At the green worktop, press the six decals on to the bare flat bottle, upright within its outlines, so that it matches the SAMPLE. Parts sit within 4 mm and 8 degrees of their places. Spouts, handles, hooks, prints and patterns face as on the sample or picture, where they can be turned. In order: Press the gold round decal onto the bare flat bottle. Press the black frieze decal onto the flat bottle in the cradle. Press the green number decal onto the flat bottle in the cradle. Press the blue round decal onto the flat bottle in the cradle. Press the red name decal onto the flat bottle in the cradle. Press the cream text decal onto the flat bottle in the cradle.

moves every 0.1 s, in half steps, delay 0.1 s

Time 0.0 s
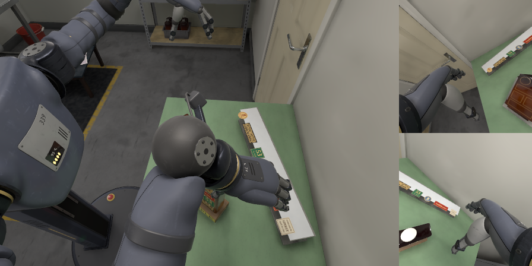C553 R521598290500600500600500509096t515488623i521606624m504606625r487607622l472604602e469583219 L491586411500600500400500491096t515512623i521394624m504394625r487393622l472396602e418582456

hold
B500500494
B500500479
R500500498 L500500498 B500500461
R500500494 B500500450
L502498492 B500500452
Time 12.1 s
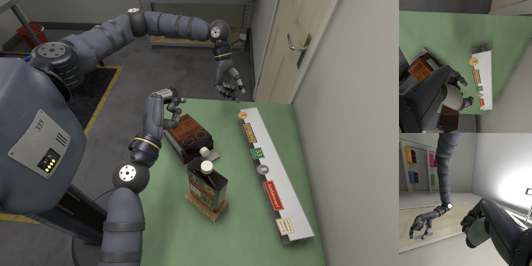C553 R488599349574529560468436570000t521544581i517548625m506544575r490540566l478539560e459616224 L533633393547538420530408474017t515476625i515431625m506457574r490460566l478461560e441593447

R500558515493514535500 L507528531527510501500
R497560514492516533500 L506532533527510501500
R493566513492514533500 L505546530525510500500
R489570512489514534500 L504558526522508502500e512502493
R482576508487514534500 L503558519516506502500
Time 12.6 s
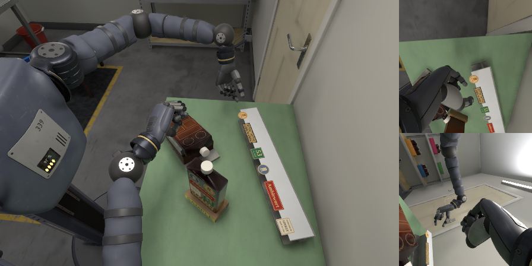C553 R487616351569554548496437577000t521544581i517548625m506544575r490540566l478539560e460621231 L534644400540554426528416453017t515476625i515431625m506457574r490460566l478461560e445594445

R476578506486512531500 L502548515512504501500
R472580505486512531500e500520525 L500536508508502500500
R472578505486512531500 L501522504
R474572504486510529500 L500510502
R479564503490510524500
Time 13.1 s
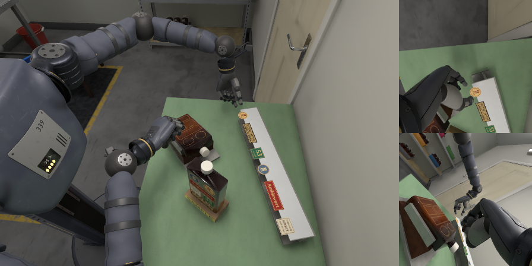C553 R479638352554578532522450584000t521544581i517548625m506544575r490540566l478539560e460627237 L535653403538559429527419448017t515476625i515431625m506457574r490460566l478461560e446595444

R485548502491508518500
R489528501495504511500
R494512500
R498504500500500502500
R500500500
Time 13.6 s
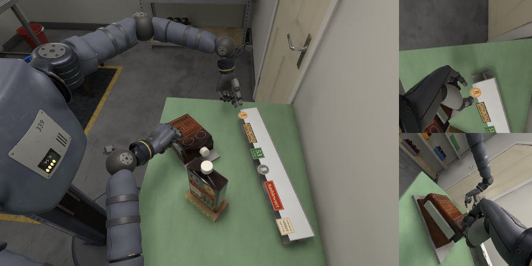C553 R476646352547584527529456585000t521544581i517548625m506544575r490540566l478539560e459631240 L535653403538559429527419448017t515476625i515431625m506457574r490460566l478461560e446595444

hold
L500502500t500493500i500504501
L503510497
L504520491t500493500i500505500
L506526485502502500500t500495500i501508500
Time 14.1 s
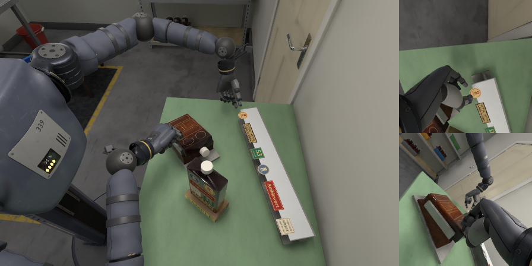C553 R476646352547584527529456585000t521544581i517548625m506544575r490540566l478539560e459630240 L535655402538559429527419448009t515470625i515434626m506457574r490460566l478461560e446596444

L507526481t500495500i501507500
L505518481t500495500i501507500
L504510485t500495500i501507500
Lt500495500i501507500
L501500496t499495500i500505500
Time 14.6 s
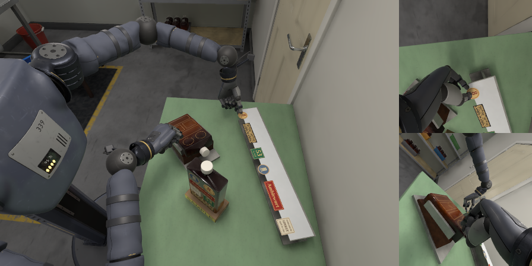C553 R476646352547584527529456585000t521544581i517548625m506544575r490540566l478539560e459630240 L536660398538559429527420447000t515463625i516444627m506457574r490460566l478461560e449598442

Lt500494500i500501499
Lt500497499i501506498
Lt501493497i502511496m500500498r500500498l501500498
Lt501488495i502514495m500500497r500500497
Lt502485494m500500497l501500497
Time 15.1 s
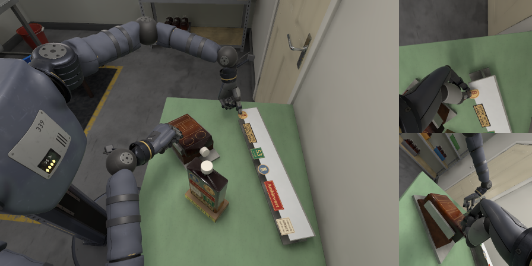C553 R476646352547584527529456585000t521544581i517548625m506544575r490540566l478539560e459630240 L536660398538559429527420447000t515461625i517451625m506456572r490460564l479461558e449598442

L500498500t502481494i502513495m500500497r500500497l501500497
Lt502483494m500500497r500500497
Lm500500497r500500497l501500498
Lm500500497r500500497l500500498
L500498498
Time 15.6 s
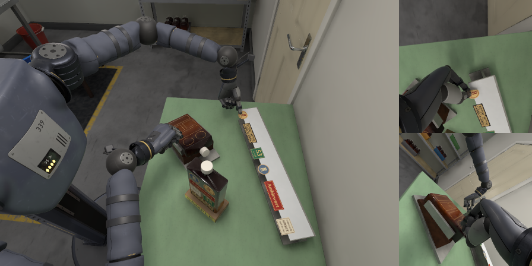C553 R476646352547584527529456585000t521544581i517548625m506544575r490540566l478539560e459630240 L536659398538559429527419447000t514460625i517451625m506456568r491460560l479461555e449598442

L500494498500498500500t503483494m500500497r500500497l500500498
L499490498
L499490496m500500497r499499498l500499498
L501488496
L501484496
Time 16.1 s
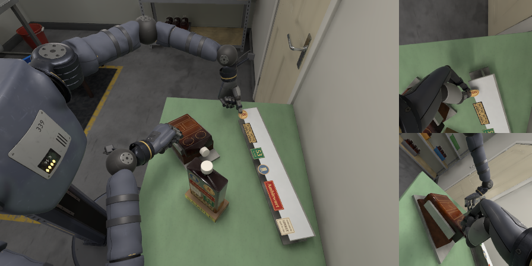C553 R476646352547584527529456585000t521544581i517548625m506544575r490540566l478539560e459630240 L537657397538559429527420447000t514460625i517451625m506456564r490460557l479460552e449597442

L501478496502500500500m500499499r500499499l500499499
L499466498506500500500
L499446498512502501500
L493432494516506502500i502512495r500498499l500499499
L480442482513514499500
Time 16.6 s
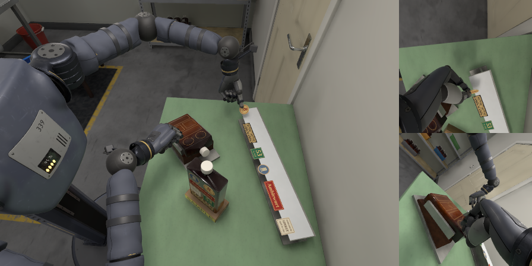C553 R477646352547584527529456585000t521544581i517548625m506544575r490540566l478539560e459630240 L535644396536566434525425439000t515460625i517450625m506455563r490458556l478458551e450593442

L465462475507524496500
L454482470501532494500
L448494468498536493500
L445502465496536493500
L445502463496536491500
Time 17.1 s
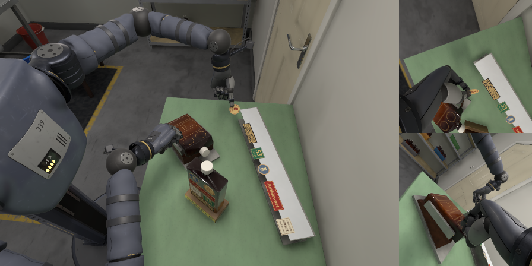C553 R476646352547584527529456585000t521544581i517548625m506544575r490540566l478539560e459630240 L522641387519564426501424435000t515459624i517449625m506455563r490457556l478458550e444591446

L445500463496538491500
L445500463498538493500
L447500464498538493500
L447500464498538493500t504484494
L446500461498536493500e483494510
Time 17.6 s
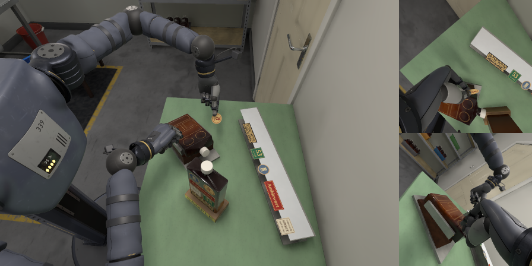C553 R477646352547584527529456585000t521544581i517548625m506544575r490540566l478539560e459630240 L506641377496562422473424441000t515459624i517449625m506455563r490457556l478458550e438592449

L448500462496536493500
L449504464496536493500
L451508465498534493500
L457514468497532495500
L460518469495530495500
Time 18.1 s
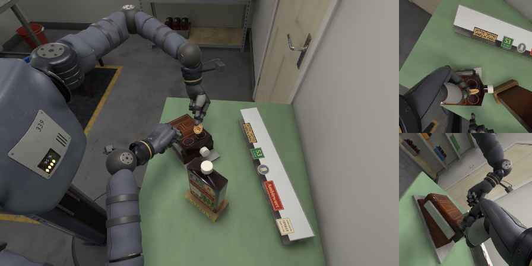C553 R476646352547584527529456585000t521544581i517548625m506544575r490540566l478539560e459630240 L492643367475560424451425456000t515459624i517449625m506455563r490457556l478458550e435592450

L462522470495526497500
L468524473497522497500
L484526483497516497500
L498524491498508500500
L505516497
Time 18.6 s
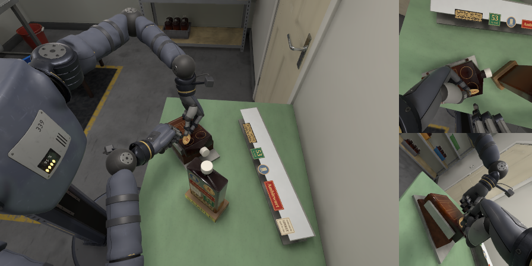C553 R476646352547584527529456585000t521544581i517548625m506544575r490540566l478539560e459630240 L487649362465559427444425466000t515459624i517449625m506455563r490457556l478458550e436594450

hold
hold
hold
hold
R502500500
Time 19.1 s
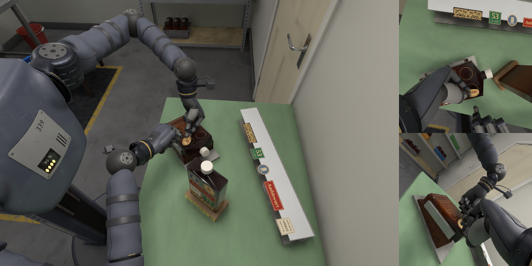C553 R476646352547584527529456585000t521544581i517548625m506544575r490540566l478539560e459630240 L487650362465559427444425466000t515459624i517449625m506455563r490457556l478458550e437595450

R514502508 L500500502
R529506516 L501502504
R533512517
R529518514 L502504500
R519518507
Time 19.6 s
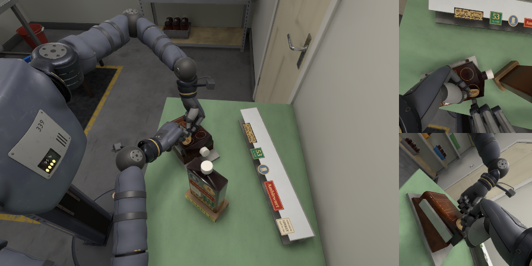C553 R484649356547584527530456585000t521544581i517548625m506544575r490540566l478539560e460630242 L487650363465559427444425466000t515459624i517449625m506455563r490457556l478458550e436595450

R506516500e499502498
R499514496
R500514494i500499500
R502518492 Lt505483494
R502522492
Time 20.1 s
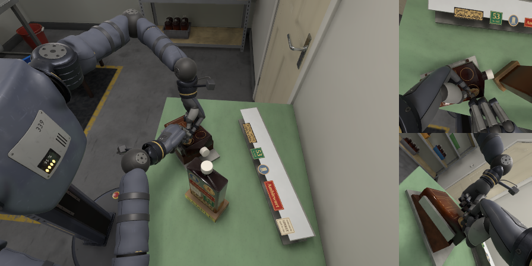C553 R483651355548583528529455585000t521544581i517550625m506544575r490540566l478539560e459631241 L487650363465559427444425466000t515458624i516448626m506455563r490457556l478458550e436595450

R504522493
hold
Lt504485494i503516494
Ri501495499
Lt500504500i499500500l501500500
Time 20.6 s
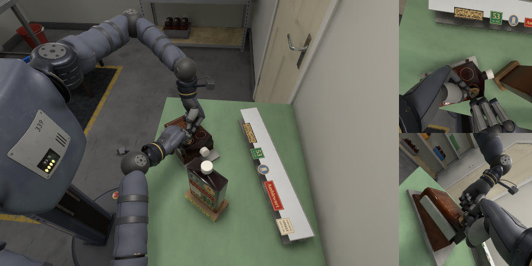C553 R483651355548583529528455584000t521544581i517551626m506544575r490540566l478539560e458632240 L487650363465559427444425466000t516457624i518447626m506455563r490457556l478458550e436595450

Ri501494498 Lt501503500i499500500
Lt501502499
Lt501503499
Lt501504500
Lt500507501
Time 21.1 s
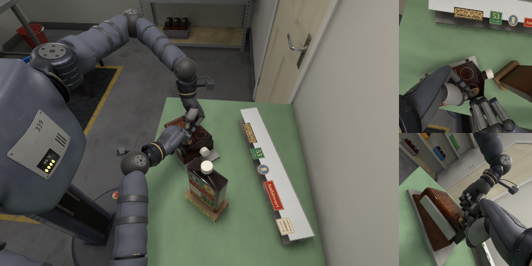C553 R483651355548583529528454584000t521544581i516552626m506544575r490540566l478539560e458632240 L487650363465559427444425466000t516462624i517447626m506455563r490457556l479458551e436595450

Ri501492498 Lt499505501
Lt499501501
Ri502490497 Lt499499500
Ri502490497 Lt499498500
Ri502490497
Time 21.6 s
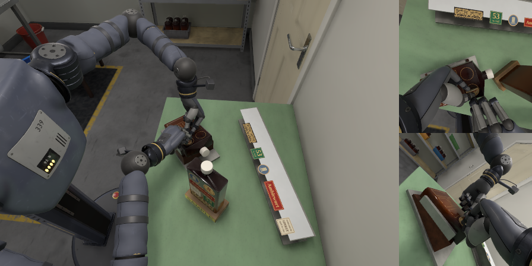C553 R483651355548583529528454584000t521544581i517551625m506544575r490540566l478539560e458632241 L487650363465559427444425466000t515465625i517447626m506455563r490457556l479458551e436595450

Ri502489496
hold
Ri501488496
hold
Ri502487495 L504502499
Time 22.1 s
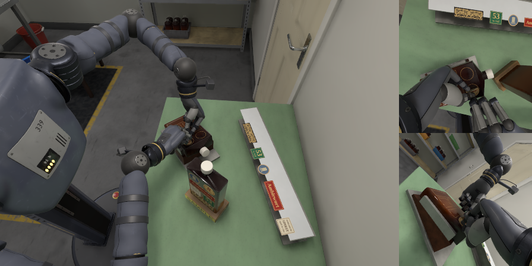C553 R483651355548583529528454584000t521544581i517549625m506544575r490540566l478539560e458632241 L487650363465559427444425466000t515465625i517447626m506455563r490457556l479458551e436595450

Ri502489496 L506502500
hold
R504520493
Ri502489496
Li499500500
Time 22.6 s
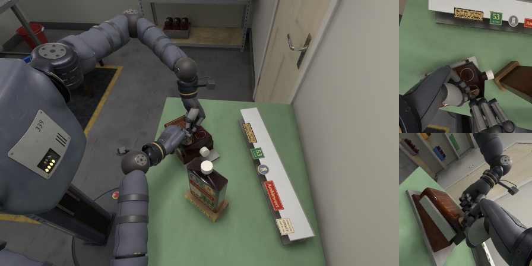C553 R483651355548583529528455584000t521544581i517549625m506544575r490540566l478539560e459632241 L488650363465559427444425466000t515465625i517448626m506455563r490457556l479458551e437595449

hold
L504502501
L506502501
L507500504
L507500504
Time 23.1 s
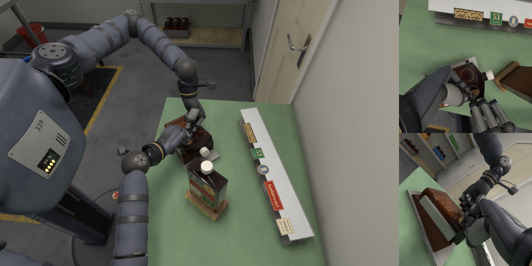C553 R483651355548583529528454584000t521544581i517549625m506544575r490540566l478539560e459632241 L488650363465559427444425466000t515465625i517448626m506455563r490457556l479458551e437595449

Ri502488495 L509500506500498500500
L510502509
L512502509t501499500
Ri503486494 L515500512t501499500
L515500512
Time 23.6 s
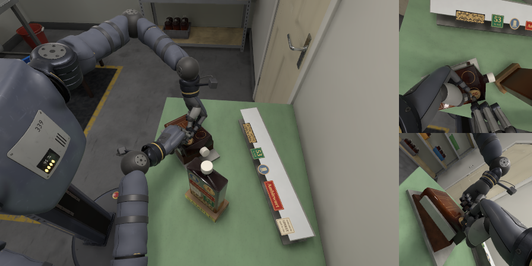C553 R483651355548583529528454584000t521544581i518550625m506544575r490540566l478539560e458632241 L490650365466559427444425466000t515465625i516448626m506455563r490457556l479458551e437595449

Ri501486494 L511494507t500501500
L502482500t499502500
Ri494487494 L489480495t499503500
Ri494487494 L474490487
L475504485
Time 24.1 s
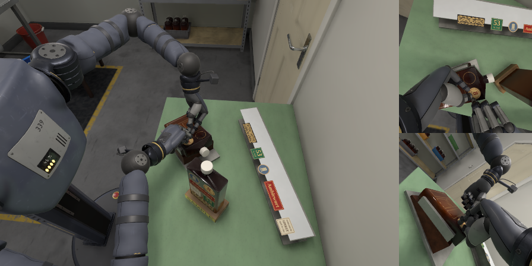C553 R482651356547583530528454584000t521544581i521546624m506544575r490540566l478539560e459632241 L487647364466559427444425465001t515467625i516448626m506455563r490457556l479458551e435594450

L489520487
Ri501489495 L502528490t500501499
L508526492
L505518495
Ri502491496 L503512497
